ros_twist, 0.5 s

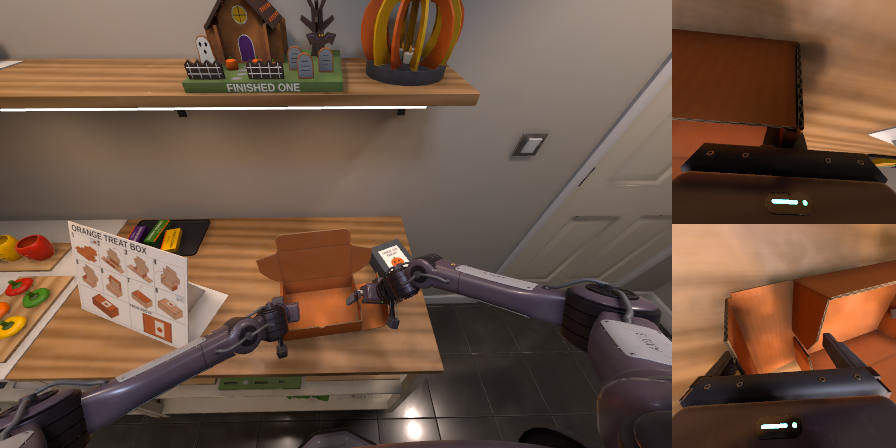R 500 -152 36, 25 33 -91, -1 94 33, 110. L 516 109 28, 57 1 -82, -1 100 0, 9. Base. Head -7 46. Camera 136 -10 785, 69 -8 -72, -12 -99 0

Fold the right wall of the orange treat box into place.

right_twist: {linear: {x: 0.001, y: 0.042, z: 0.088}, angular: {x: 0.42, y: 0.01, z: 0.00}}
right_gripper: {position: 0.110}
left_twist: {linear: {x: 0.000, y: 0.000, z: 0.000}, angular: {x: 0.00, y: 0.00, z: 0.00}}
left_gripper: {position: 0.007}
cmd_vel: {linear: {x: 0.000, y: 0.000}, angular: {z: 0.000}}
head: {pan: 0.00, tilt: 0.00}
